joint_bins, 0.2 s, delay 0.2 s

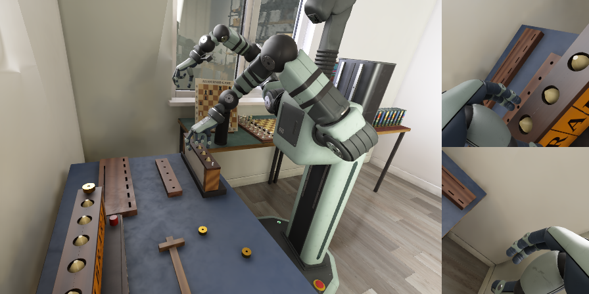R joints 168 54 39 103 70 -19 -49, 474 -350 290, 0 0 -100, 100 1 0, 34, tips 13 16 105, 20 63 106, 6 62 105, -8 33 56. L joints 135 -16 67 102 70 -6 31, 435 -71 119, 0 4 -100, -99 -15 -1, 58, tips 12 -4 104, 20 -74 105, 5 -75 105, -8 -34 55. Torso joints 505. Base. Camera 562 669 463, -25 -88 -41, -97 23 10

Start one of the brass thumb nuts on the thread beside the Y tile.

114 130 147 142 128 134 138 105 128 128 128 128 128 128 128 128 128 128 128 128 132 149 121 134 124 130 110 183 128 128 128 128 128 128 128 128 128 128 128 128 128 128 128 128
